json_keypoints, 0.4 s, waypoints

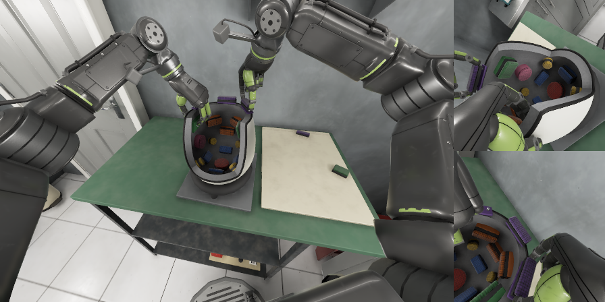R 523 -191 296, -11 -1 -99, 99 -4 -11, 40, tips 14 10 124, 15 85 125, 6 45 63, -10 43 56, -22 42 51. L 546 -25 245, 28 6 -96, 48 85 19, 26, tips 13 -22 124, 20 -63 124, 6 -63 124, -10 -43 56, -22 -42 51. Base. Camera 104 -22 501, 71 -18 -68, -24 -97 0
{"right": {"points": [535.9, -189.5, 415.4, 493.1, -189.7, 299.3, 552.9, -192.0, 292.9], "thumb": [14.0, 10.1, 124.2], "index": [14.5, 85.2, 125.2], "middle": [6.2, 45.4, 62.9], "ring": [-10.1, 43.0, 56.0], "little": [-22.3, 42.2, 50.8]}, "left": {"points": [512.4, -31.9, 359.6, 557.4, -5.3, 249.1, 535.2, -44.7, 240.2], "thumb": [12.5, -21.6, 124.0], "index": [20.1, -62.7, 123.9], "middle": [5.9, -62.8, 124.3], "ring": [-9.9, -43.0, 55.9], "little": [-21.8, -41.7, 50.6]}, "base": [0.0, 0.0, 0.000]}

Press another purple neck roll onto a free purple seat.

{"right": {"points": [536.4, -190.0, 424.4, 501.1, -190.5, 307.5, 546.0, -192.2, 302.7], "thumb": [17.1, 41.8, 118.4], "index": [17.8, 52.9, 119.4], "middle": [6.2, 45.5, 63.0], "ring": [-10.2, 43.1, 55.9], "little": [-22.0, 42.3, 50.8]}, "left": {"points": [511.8, -32.0, 357.0, 553.2, -12.2, 245.0, 537.6, -39.0, 238.9], "thumb": [15.5, -75.3, 96.1], "index": [19.4, -38.9, 113.3], "middle": [4.7, -38.1, 110.0], "ring": [-10.1, -42.4, 55.7], "little": [-21.1, -40.9, 51.3]}, "base": [0.0, 0.1, 0.000]}
